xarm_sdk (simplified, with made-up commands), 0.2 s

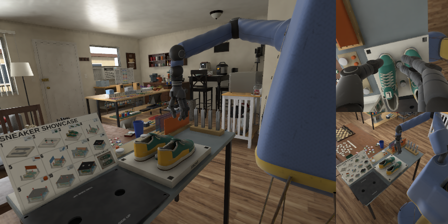R 695 -221 203, 0 0 -100, -98 21 0, 44, tips 0 -33 176, 15 32 178, -15 33 177. Base. Camera 55 610 476, 64 -74 -23, -76 -65 -4
arm.set_servo_cartesian([694.9, -221.3, 202.9, 179.8, -0.1, -102.1])
arm.set_gripper_position(243)
arm.move_thumb(0.0, -33.5, 175.6)
arm.move_index(15.2, 32.5, 177.6)
arm.move_middle(-15.2, 32.6, 177.3)
base.move(0.0, 0.0, 0.0)

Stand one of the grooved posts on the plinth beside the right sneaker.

arm.set_servo_cartesian([682.6, -273.7, 211.6, 179.5, -0.5, -106.6])
arm.set_gripper_position(250)
arm.move_thumb(0.0, -35.1, 176.4)
arm.move_index(15.2, 33.2, 178.3)
arm.move_middle(-15.2, 33.8, 178.2)
base.move(0.0, -0.1, 0.0)
